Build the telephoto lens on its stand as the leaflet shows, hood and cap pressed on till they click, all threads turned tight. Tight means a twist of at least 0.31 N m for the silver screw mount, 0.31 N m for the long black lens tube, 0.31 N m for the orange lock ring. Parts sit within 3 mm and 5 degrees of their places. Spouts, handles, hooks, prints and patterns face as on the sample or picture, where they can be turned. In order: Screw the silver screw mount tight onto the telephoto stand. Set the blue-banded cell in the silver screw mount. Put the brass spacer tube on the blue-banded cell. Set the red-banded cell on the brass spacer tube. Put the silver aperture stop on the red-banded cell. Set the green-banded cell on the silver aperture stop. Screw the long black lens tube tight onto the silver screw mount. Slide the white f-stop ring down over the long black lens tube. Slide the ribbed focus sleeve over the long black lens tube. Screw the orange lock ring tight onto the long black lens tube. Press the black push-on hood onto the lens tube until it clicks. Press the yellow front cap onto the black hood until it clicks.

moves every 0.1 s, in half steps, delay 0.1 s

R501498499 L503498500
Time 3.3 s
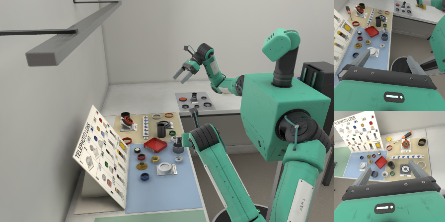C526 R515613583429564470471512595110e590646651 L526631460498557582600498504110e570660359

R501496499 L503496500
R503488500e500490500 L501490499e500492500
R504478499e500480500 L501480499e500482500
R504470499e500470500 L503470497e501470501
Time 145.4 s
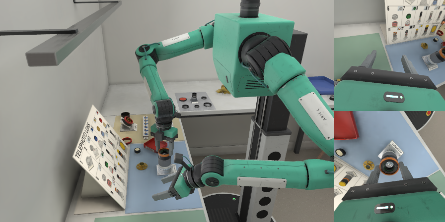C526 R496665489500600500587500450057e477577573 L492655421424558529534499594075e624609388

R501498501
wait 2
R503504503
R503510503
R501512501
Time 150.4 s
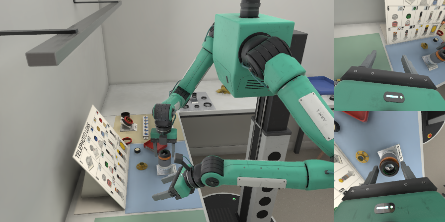C526 R496669489500600500600500491066e519635576 L492655421424558529534499594075e624610388

R503498503500472500500
R503498503500442500500
R501498501499416501500
R500498500499398501500e433448518
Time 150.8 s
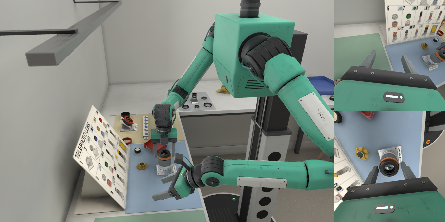C526 R496669489500600500598500518066e513631578 L492655421424558529534499594075e624609388

R500498503500390500500e421434518
R501498504500388500500
R503498503500390500500
R503498503500390500500
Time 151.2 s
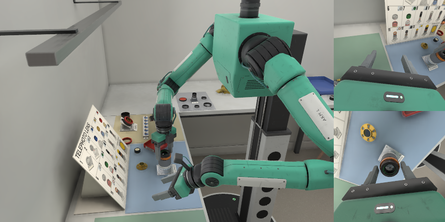C526 R496669489499600501563500577066e502621581 L492655421424558529534499594075e624609388

R501498501499388499500
R501498501499388499500
R501498501500390500500
R501498501500388500500
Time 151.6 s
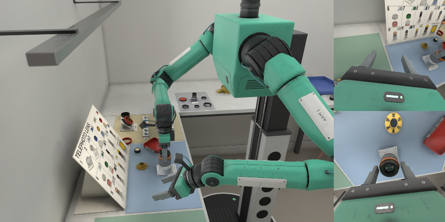C526 R496669489500600501487499599066e493612581 L492655421424558529534499594075e624609388

R501498501500388500500
R501496501500388500500
R503496503499388499500e483470494
R501498501499390499500
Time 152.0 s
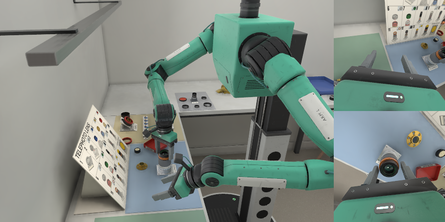C526 R496669489499600501419499558066e487602580 L492655421424558529534499594075e624609388

R503500503500390500500
R501498501500388500500
R501498501500388500500
R501498501499390499500
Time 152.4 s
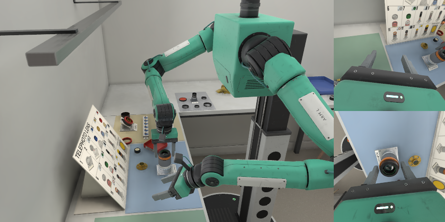C526 R496669489499600501402499481066e483595578 L492655421424558529534499594075e624609388

R501498501499390499500
R503496503500388500500
R503498503500388500500
R501498501500388500500
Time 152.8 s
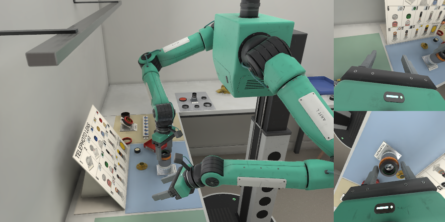C526 R496669489499600500447500415066e480586576 L492655421424558529534499594075e624609388

R501498501500388500500
R501498501500388500500
R503498503500390500500
R501498501500392500500
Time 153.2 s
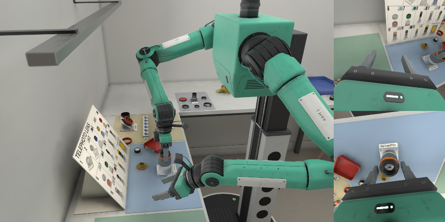C526 R496669489499600500535500406066e477577572 L492655421424558529534499594075e624609388

R501498501500406500500
R501498501500428500500
R503498503500458500500
hold
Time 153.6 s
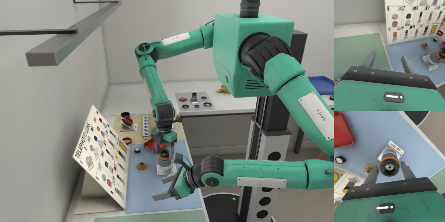C526 R496669489499600500580500440066e477574570 L492655421424558529534499594075e624609388

hold
R501498501500502500481
hold
R501498501500500500500
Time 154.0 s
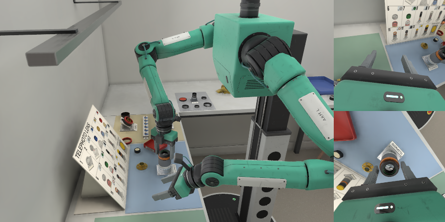C526 R496669489500600500584500446060e477573570 L492655421424558529534499594075e624609388

hold
hold
hold
R500498503500526500500
R500498503500554500500
